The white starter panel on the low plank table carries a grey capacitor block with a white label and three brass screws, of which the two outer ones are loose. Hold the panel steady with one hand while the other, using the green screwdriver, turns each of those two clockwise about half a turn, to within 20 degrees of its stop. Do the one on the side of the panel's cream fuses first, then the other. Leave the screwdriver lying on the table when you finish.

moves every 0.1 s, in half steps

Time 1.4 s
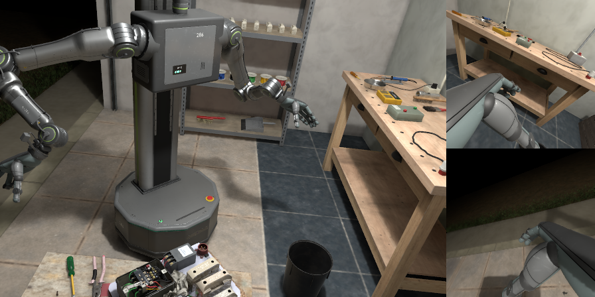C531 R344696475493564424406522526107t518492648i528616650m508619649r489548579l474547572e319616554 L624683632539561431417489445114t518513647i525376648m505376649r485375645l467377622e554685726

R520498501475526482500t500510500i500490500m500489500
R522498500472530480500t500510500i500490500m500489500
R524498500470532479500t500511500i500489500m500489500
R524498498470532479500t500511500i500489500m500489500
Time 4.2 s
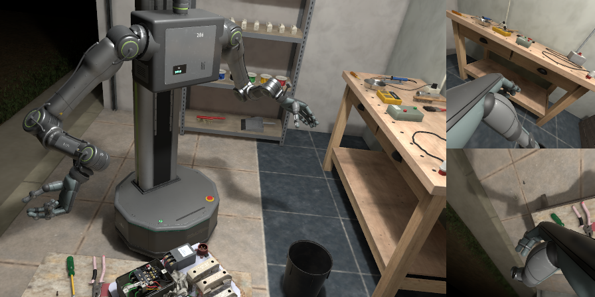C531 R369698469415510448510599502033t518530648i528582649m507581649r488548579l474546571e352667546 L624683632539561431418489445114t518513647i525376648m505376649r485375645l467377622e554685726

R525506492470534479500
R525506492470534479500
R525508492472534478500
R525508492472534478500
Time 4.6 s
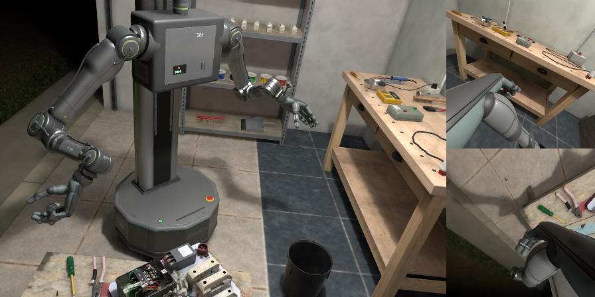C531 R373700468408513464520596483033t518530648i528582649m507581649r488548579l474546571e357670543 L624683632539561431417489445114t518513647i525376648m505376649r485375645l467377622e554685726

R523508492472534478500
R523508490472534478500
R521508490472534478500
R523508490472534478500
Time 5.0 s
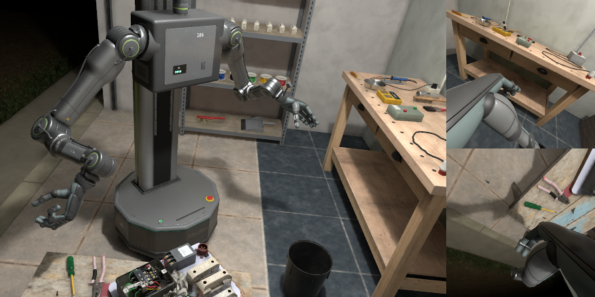C531 R376702467404520480526589463033t518530648i528582649m507581649r488548579l474546571e361671540 L624683632539561431417489445114t518513647i525376648m505376649r485375645l467377622e554685726

R521510492472534478500
R521510492472536478500
R519510493472536478500
R519510491472536480500
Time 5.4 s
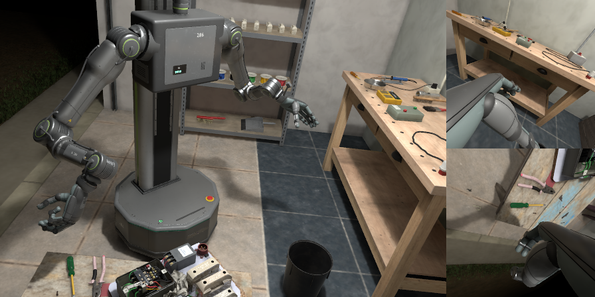C531 R380704467405530495527579445033t518530648i528582649m507581649r488548579l474546571e364671537 L624683632539561431417489445114t518513647i525376648m505376649r485375645l467377622e554685726

R517510493472536480500
R519510491472534480500
R519510493472534478500
R517512493472536478500
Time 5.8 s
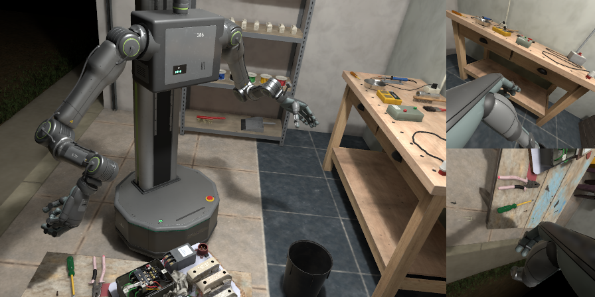C531 R383706466409540508523566428033t518530648i528582649m507581649r488548579l474546571e366671535 L624683632539561431417489445114t518513647i525376648m505376649r485375645l467377622e554685726

R515514493472536480500
R515514493472536480500
R515514493472536480500
R513514496472536480500
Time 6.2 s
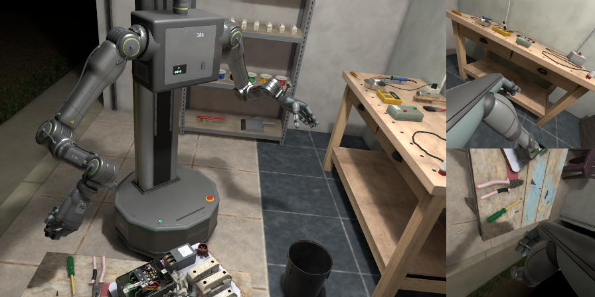C531 R386710465417552519513552416033t518530648i528582649m507581649r488548579l474546571e367671534 L624683632539561431417489445114t518513647i525376648m505376649r485375645l467377622e554685726

R511514496472538480500
R511514496474538480500
R511514496474538480500
R511516496474536480500
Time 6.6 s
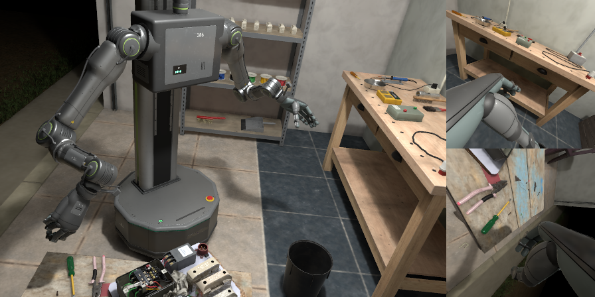C531 R388713464429564527499538408033t518530648i528582649m507581649r488548579l474546571e367671534 L624683632539561431417489445114t518513647i525376648m505376649r485375645l467377622e554685726

R510518496472536480500
R510518496472536480500
R508518497474538480500
R508518499474538480500
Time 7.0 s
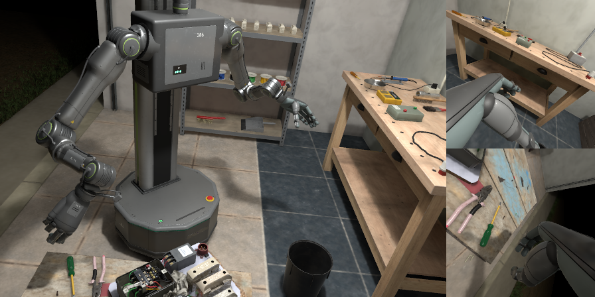C531 R391717464442576530483525405033t518530648i528582649m507581649r488548579l474546571e367671534 L624683632539561431417489445114t518513647i525376648m505376649r485375645l467377622e554685726

R508518499474538480500
R508520499474538480500
R506520499475538482500
R506522501475540482500
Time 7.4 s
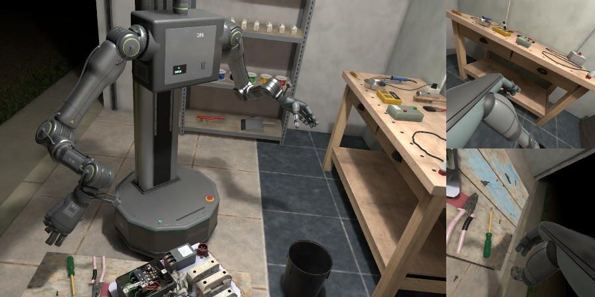C531 R393721463458586529465514407033t518530648i528582649m507581649r488548579l474546571e366672535 L624683632539561431417489445114t518513647i525376648m505376649r485375645l467377622e554685726

R504522501475540482500
R504524501475540482500
R502524502477538482500
R502524502477538482500
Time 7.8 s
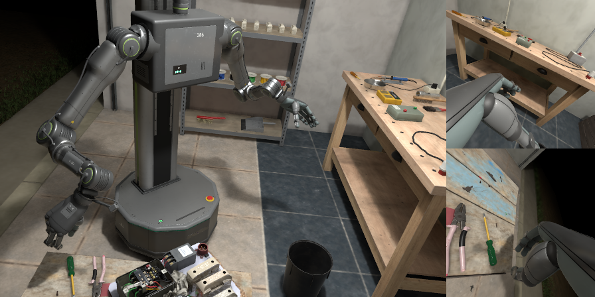C531 R394725463473593525446507416033t518530648i528582649m507581649r488548579l474546571e366673537 L624683632539561431417489445114t518513647i525376648m505376649r485375645l467377622e554685726

R502524502477538482500
R502526502475540482500
R501526504475540482500
R501528504477540482500
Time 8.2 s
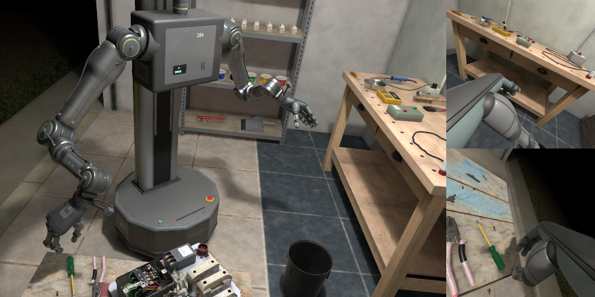C531 R395729462486597517431503427033t518530648i528582649m507581649r488548579l474546571e366674539 L624683632539561431417489445114t518513647i525376648m505376649r485375645l467377622e554685726

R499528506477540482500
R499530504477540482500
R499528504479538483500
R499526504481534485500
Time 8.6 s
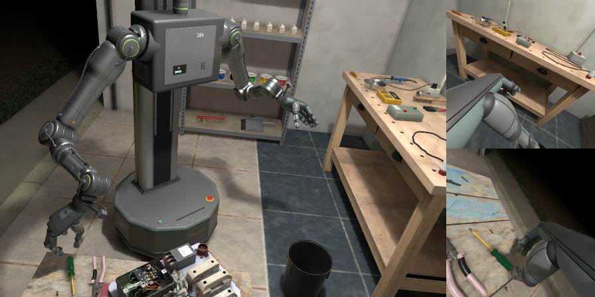C531 R396735462500600505416502446033t518530648i528582649m507581649r488548579l474546571e365676543 L624683632539561431417489445114t518513647i525376648m505376649r485375645l467377622e554685726

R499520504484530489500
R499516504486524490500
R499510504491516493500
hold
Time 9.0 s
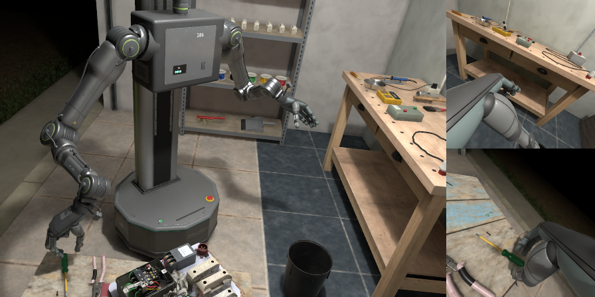C531 R396738462506600496409504459033t518530648i528582649m507581649r488548579l474546571e366677545 L624683632539561431417489445114t518513647i525376648m505376649r485375645l467377622e554685726

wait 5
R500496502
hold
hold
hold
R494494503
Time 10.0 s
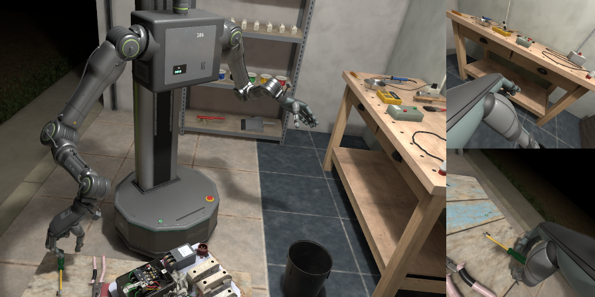C531 R396738463507600495408504460033t518530648i528582649m507581649r488548579l474546571e366677545 L624683632539561431417489445114t518513647i525376648m505376649r485375645l467377622e554685726

R490492504500502500500
R479490506500504500500
R469494507500506500500
R459504511500508500500
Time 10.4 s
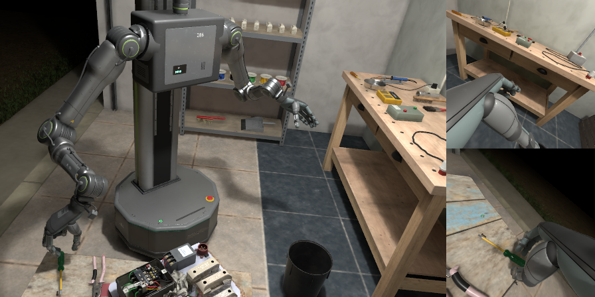C531 R393737463507600495408504462033t518530648i528582649m507581649r488548579l474546571e363676545 L624683632539561431417489445114t518513647i525376648m505376649r485375645l467377622e554685726

R455518512500508500500
R461534511500506500500
R473542507
R487542504
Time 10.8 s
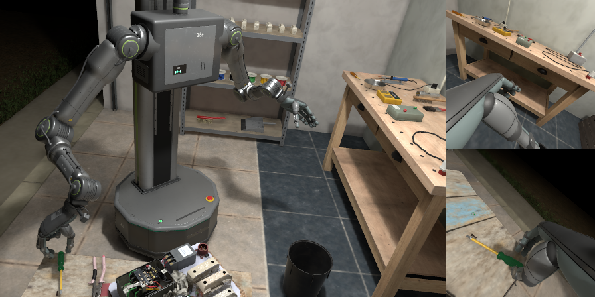C531 R387743465507600495406505465033t518530648i528582649m507581649r488548579l474546571e360675547 L624683632539561431417489445114t518513647i525376648m505376649r485375645l467377622e554685726

R494538503
R498530502
R498524502
R500520502
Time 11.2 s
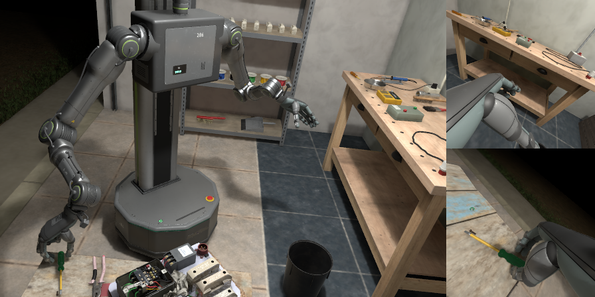C531 R386748465507600495406504465033t518530648i528582649m507581649r488548579l474546571e363677548 L624683632539561431417489445114t518513647i525376648m505376649r485375645l467377622e554685726

R500516502
R500512500
R500508500
Rm500501500
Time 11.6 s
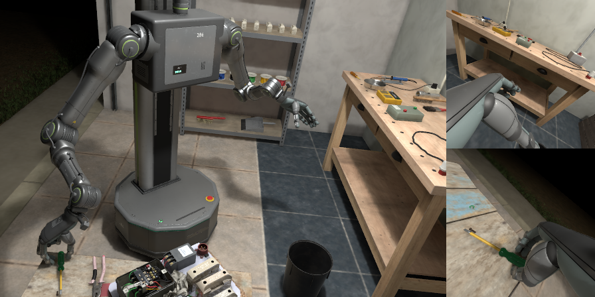C531 R386750465506600495406504465033t518530648i528582649m507580649r488548579l474546571e364678549 L624683632539561431417489445114t518513647i525376648m505376649r485375645l467377622e554685726

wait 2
Rm500502501
hold
Rm501503501
Rm501503502
Ri500499500 Li501500500r500510501l500502501
Li502500500m501500500r500544495l502524508
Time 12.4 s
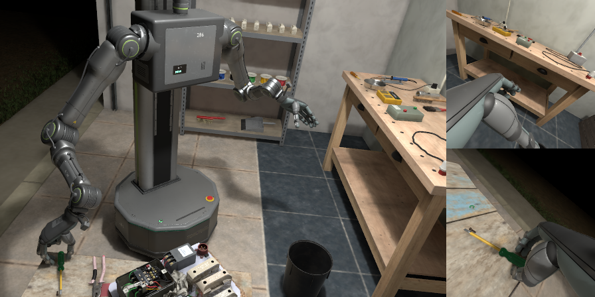C531 R386750465506600495406504465033t518530648i528582649m508581648r488548579l474546571e364678549 L624683632539561431418489445114t518513647i525376648m505376649r485377645l467378623e554685726

Li503500500m502500500r502573464l506560497
Rm500504502 Lm503500500r503561440l509572465
Ri500501500 Lm502500500r502529447l506547443
Lr501505473l502515457
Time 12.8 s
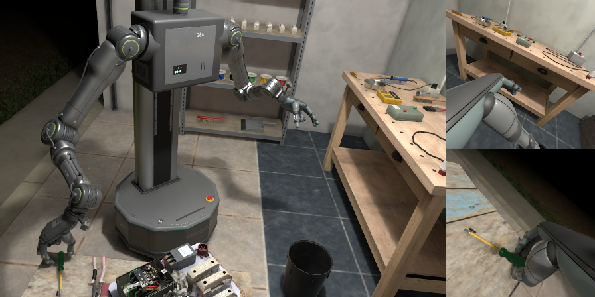C531 R386750465506600495406504465033t518530648i528581649m507581649r488548579l474546571e364678549 L624683632539561431418489445114t518513647i528376648m508376649r488452586l475455582e554685726

Lr501500494l500499480
Rm501504502 Lr501500497
Rt500504500i500497500m500498501 Lr500500497l500499497
R500502502t500507500i500493500m500494501 Ll500500498
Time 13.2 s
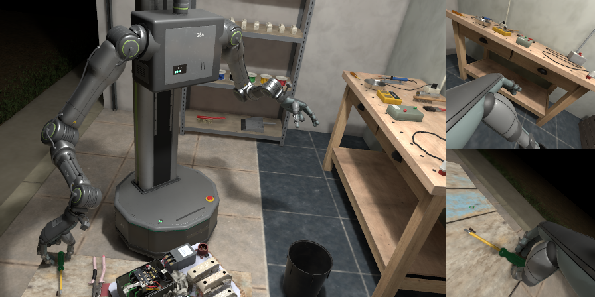C531 R386750465506600495406504465030t518532648i528580649m507580649r488548579l474546571e364678549 L624683632539561431417489445114t518513647i528376648m508376649r488453581l474453572e554685726

Rt500510500i500490500m500491500 Lr500500497
R503502504t500505500i500495500m500495500
Rt500504500i500495500m500495500
Rt500507498i500497499m500497499r500500499l501500499
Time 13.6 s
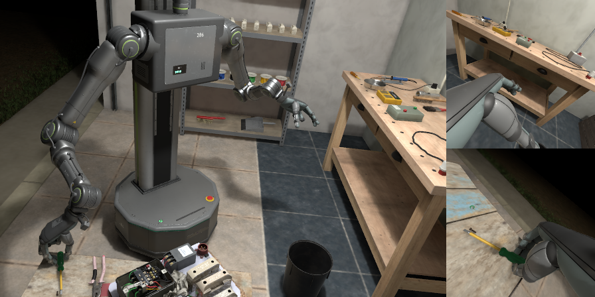C531 R386750465506600495406504465019t518537649i528574650m508574649r488548579l474546571e364678549 L624683632539561431417489445114t518513647i528376648m508376649r488453579l474454571e554685726

Rt502522492i498490496m499490496r500500497l501500497
Rt504534485i497484493m499485492r500500496
Rt503531487i498485494m499486493l501500497
Rt503531487i498484494m499485493r500500497l501501497
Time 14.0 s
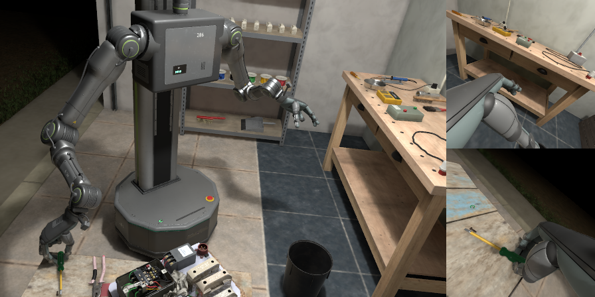C531 R387750465506600495406504465015t518540647i528572649m507573648r489548575l475546568e364678549 L624683632539561431418489445114t518513647i528376648m508376649r488453579l474454571e554685726

Rt504533486i498483494m499484493r500500497l501501497
Rt503532486r500500497l500500497
R500500502t503531487i497484495m500485494r500500497l500500497 Lt500498501i500504501m500502500
R498492502497498505500t503529488i497485495m500486494r499501497 Lt500495501i500508501m500505500
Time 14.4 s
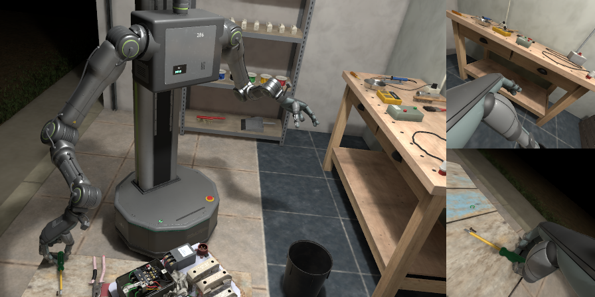C531 R387750465506600495406504465015t518540648i528572649m507573648r489548571l475547564e364678549 L624683632539561431417489445114t518512647i528379649m508377649r488453579l474454571e554685726

R496480501492496512500t503528489i497486495r499501497l500501497 Lt500492501i500510500m500508500
R494462501487492518500t502526490m499487495r500501497 Lt500490501i500510500m500510500
R494446499482488527500t502525491i498488496m499488495l500501498 Lt500490500i500510500m500511500
R491436497481484532500t502524491m499489495r500501498l500501499 Li500510500m500511500
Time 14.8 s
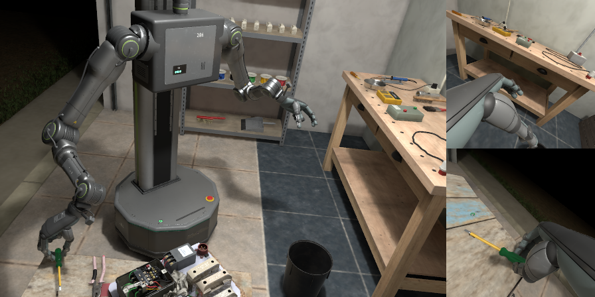C531 R385744464496599488408492461015t518540648i528572649m507573649r489549568l474548561e364679551 L624683632539561431417489445091t518499650i528393649m508389649r488453579l474454571e554685726

R491430497480480536500t502523491i499489496r499502499l500501499 Li500510500m500511500
R491424495478478538500t502522492m500490496l500501499 Lt500499498i500510500m500511500
R493422495479478540500r499502499 Lt500495500i500511500m500511500
R493420495479478540500t502524491i498489496m499489495r500501499 Lt500492500i500511500m500511500
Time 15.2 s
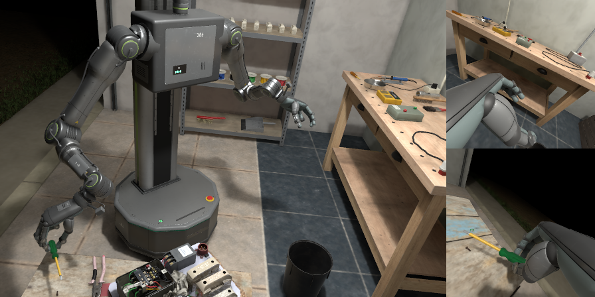C531 R383732463478594475418468453015t518539648i528572649m508573649r488551567l474550560e364682556 L624683632539561431418489445073t518495648i528406649m508403649r488453579l474454571e554685726

R495418495480476540500 Lt500490500i500511500m500511500
R497418494480474540500 Lt500489500i500511500m500511500
R501416494482474540500t502525491i498488496 Lt500489500i500511500m500510500
R505416493482474540500t502526490 Lt500488500i500506500m500510500
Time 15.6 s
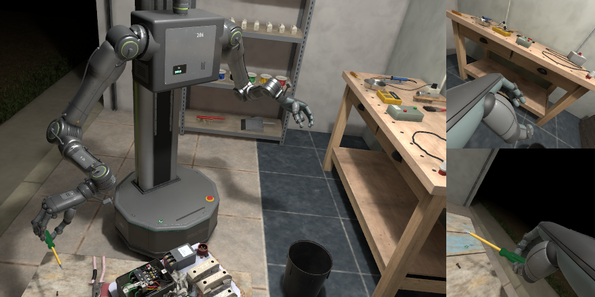C531 R382719461463585462434447446015t518539648i528572649m507572648r488551566l474550560e363683561 L624683632539561431418489445046t518482648i528420649m508417649r488453579l474454571e554685726

R507414493484472539500m500488495 Lt500489500i500506500m500505500
R513414494484472539500 Lt500489500m500505500
R515414493484470539500 Lt500489500m500503500
R521414494486470539500 Lt500497499i500503499m500503499
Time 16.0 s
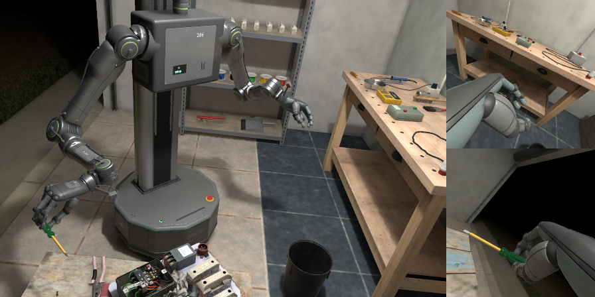C531 R384705459453572449456431443015t518539648i528572649m507572648r488551566l474550560e362683565 L624683632539561431418489445027t518469648i528424649m507423649r488453579l474454571e554685726

R525414494486468537500 Lt501486496i499508497m500509497r500499497l501499498
R531412493486468537500 Lt500499500i500499500m500501500r500499500l501500500
R535414494488468537500 Lt499499501i500497501
R542414495488468537500 Lt499503501i500497501m500498501r500500501l500500501
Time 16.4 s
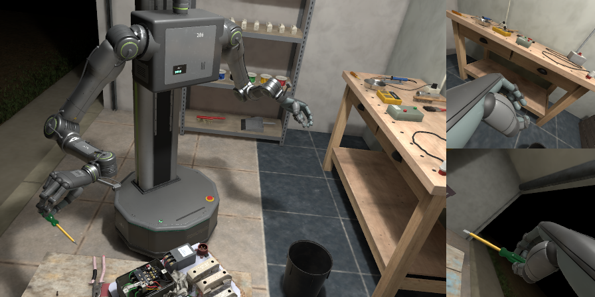C531 R389690457449558436482421442015t518539648i528572649m507572648r488551566l474550560e359682567 L624683632539561431418489445022t518465648i528425649m507426649r489452579l475454571e554685726

R546414496490466536500 Lt501488497i499506498m500505498r500500498l500499498
R552414497490466534500 Lt500499500i500499500m500499500r499500500l499500500
R557416498492464534500 Lm500497501l500500501
R565416499491464532500 Lr500500501
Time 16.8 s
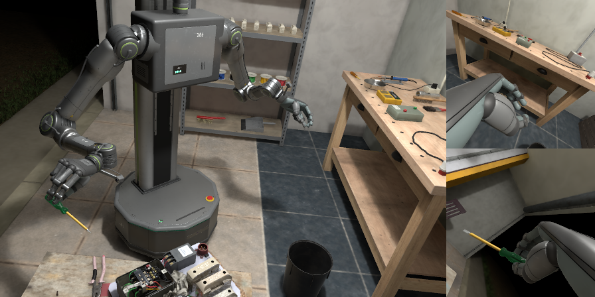C531 R398676456452545424509417445015t518539648i528572649m507572648r488551566l474550560e355679567 L624683632539561431418489445020t518463647i528425649m508425649r488452578l474453571e554685726

R569418500491464532500
R576420503491462532500
R582422504491462532500
R588422505491462532500
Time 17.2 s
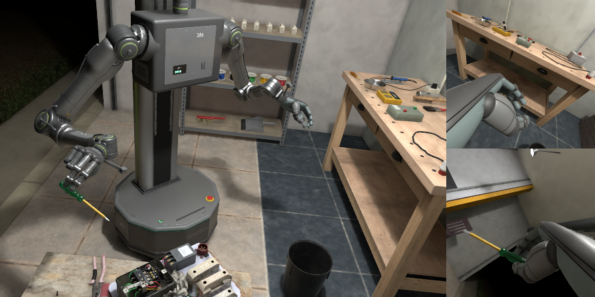C531 R410663456462533414535419453015t518539648i528572649m507572648r488551566l474550560e352676565 L624683632539561431418489445022t518464647i528424649m508424649r488452579l475453571e554685726

R593424508493462530500
R599426509493460530500
R604430513493458530500 L500500500
R608432516493458528500 L496504489498504502500
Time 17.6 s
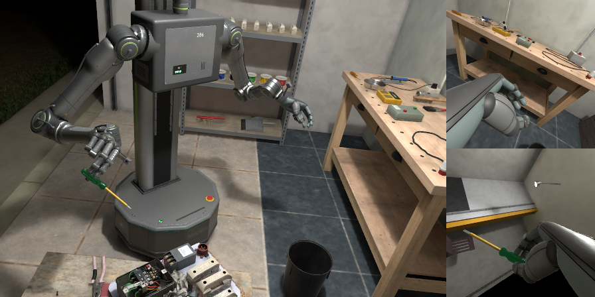C531 R427651457476524406557425466015t518539648i528572649m507572648r488551566l474550560e351674559 L624683632539561431417489445022t518464647i528424649m508424649r488452579l475453571e554685726

R613434519493458528500 L491510473499512506500
R617436522494458525500 L483518450500522510500
R620440526494458525500 L475524427498530513500
R623444532494456523500 L466526408496538515500
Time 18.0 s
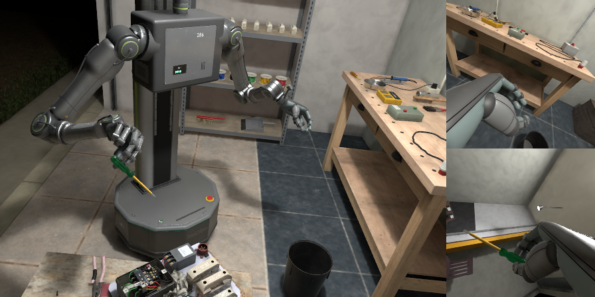C531 R447641460494518402574434483015t518539648i528572649m507572648r488551566l474550560e355673551 L621686623527562427412484455022t518464647i528424649m508424649r488452579l475453571e554687722

R625448533492456524500 L458524396493542515500
R626450537492456524500 L452520388491546516500
R626454539492458522500 L448512387488548514500
R626456545493458519500 L446502386486548513500
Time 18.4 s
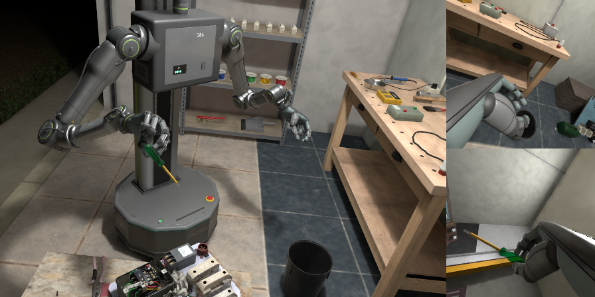C531 R468633466514514402583445504015t518539648i528572649m507572648r488551566l474550560e364675543 L612690604503560420406475478022t518464648i528424649m508424649r488452579l475453571e554692712

R626460547493458519500 L444494388484548511500
R627464551493456519500t502525491m499489495 L441486390481548509500
R625466556493456519500 L439478393479546508500
R626470560493456517500 L437468395477546506500
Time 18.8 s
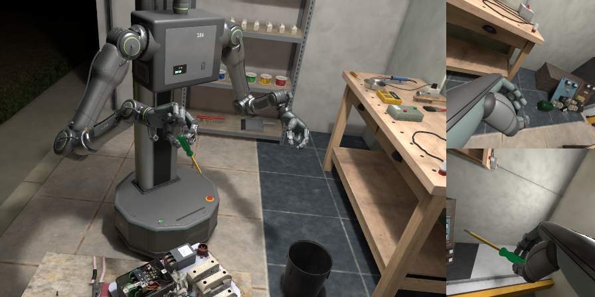C531 R489628474533512407586455525015t518539648i528572649m507572648r488551566l474550560e380680536 L602688586479551417405470506022t518464648i528424649m508424649r488452579l475453571e554695701

R625472564493456515500 L438462397472544505500
R623474568491456516500 L438454401470544503500
R620478573491458516500 L439448403468542503500
R619480577491458516500 L438440409466540502500
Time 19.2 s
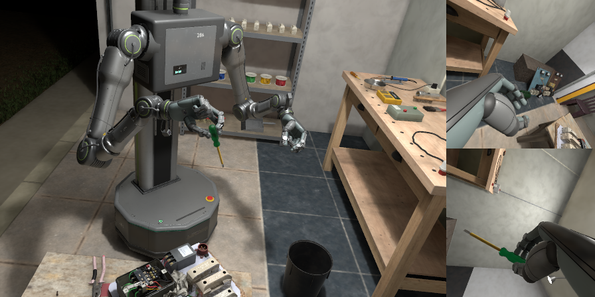C531 R509624484552511415582465545015t518539648i528572649m507572648r488551566l474550560e401685533 L591680570458537417410471533022t518464648i528424649m508424649r488452579l475453571e554697689

R617484579491458516500 L438434413465538500500
R614486584488456514500 L441428417464534500500
R611488589488456514500 L442420421462532501500
R607490593488456512500 L444416424460530501500
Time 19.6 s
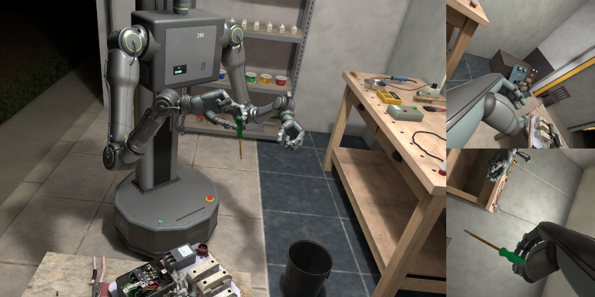C531 R528622498568510428572475564015t518539648i528572649m507572648r488551566l474550560e424687534 L581668556442521421419480554022t518464648i528424649m508424649r488452579l475453571e553698677

R604492596488458512500 L448414432457530499500
R600496600486458511500 L453418441462524501500
R597498605486458511500 L461426452465520500500
R592500610486458511500 L470440465472514501500
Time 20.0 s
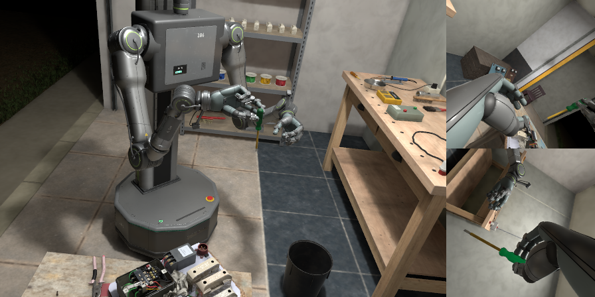C531 R544622514582509443558485580015t518539648i528572649m507572648r488551566l474550560e446688541 L573655546432505427427492568022t518464648i528424649m508424649r488452579l475453571e552698666

R586502611486458511500 L479454475480510499500
R577504606485462509500 L488472488488506500500
R566506598485466507500 L493484495
R548506581489472506500
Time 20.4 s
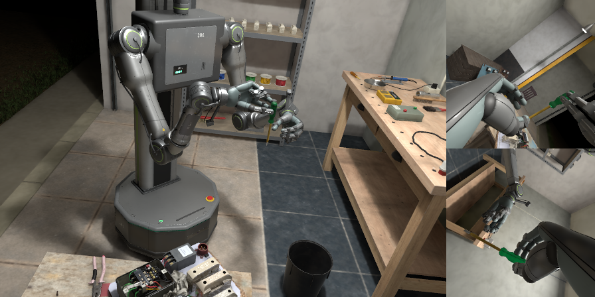C531 R557623530591508459542495591015t518539648i528572649m507572648r488551566l474550560e464686553 L571650544429500429429497571022t518464648i528424649m508424649r488452579l475453571e552698661

R535504563491478506500
R519502539
hold
R501500508500496500500
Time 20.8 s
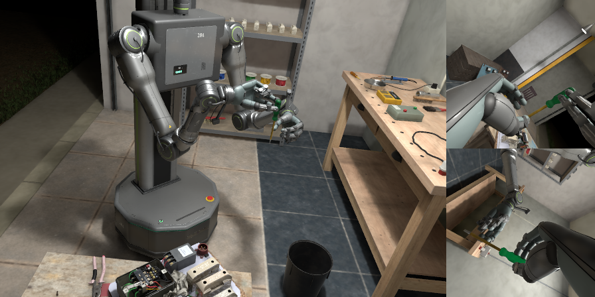C531 R561623537593509465535498594015t518539648i528572649m507572648r488551566l474550560e471685559 L571650544429500429429497571022t518464648i528424649m508424649r488452579l475453571e552698661

R498498502
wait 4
R496498501 L496496501
hold
hold
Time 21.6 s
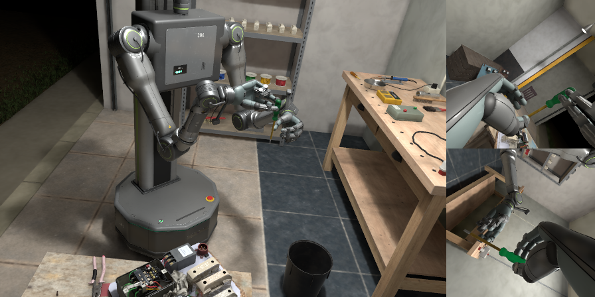C531 R561623537594509466534498594015t518539648i528572649m507572648r488551566l474550560e471685559 L571650544429500429429497571022t518464647i528424649m508424649r488452579l475453571e552698661

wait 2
L493498497m500501500
L486498492t500495499i500502499m500503499r500500499l500500499
L479498485t500500501i501500500m500501500r500501500l500501500
L474496480t500497500i500501500m500501500r500500499l500500499
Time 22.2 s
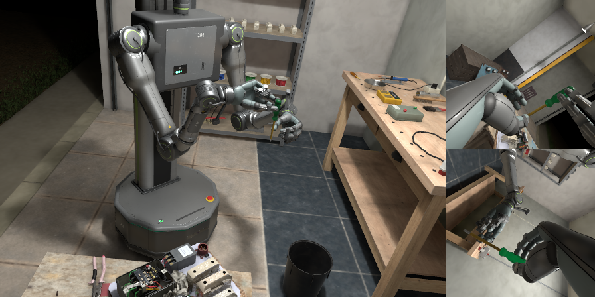C531 R561623537594509466534498594015t518539648i528572649m507572648r488551566l474550560e471685559 L570650544429500429429497571019t518462647i528425648m508426649r488452578l475453571e550698660

L474496476t501494499i500503500m500503499r500500497l501500497
L474496478t500501500i500501500m500499500r500500501l501500500
L479498481
L481498485r500500502l500500502
